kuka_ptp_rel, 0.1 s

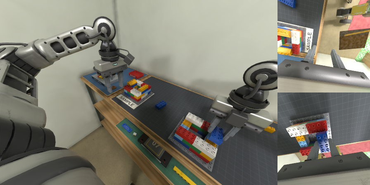R joints 123 23 -123 101 -56 70 70, 407 -84 108, -9 2 -100, -14 -99 -1, 30. L joints 112 75 -89 119 -74 106 -55, 344 320 185, 0 0 -100, -98 18 0, 48. Torso joints 317. Base. Camera 113 47 406, 67 44 -59, 55 -84 0

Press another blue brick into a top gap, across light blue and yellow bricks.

R: PTP_REL {A1 0.11, A2 0.07, A3 -0.05, A4 0.27, A5 -0.11, A6 -0.22, A7 0.43}
R: GRIP(0.0)
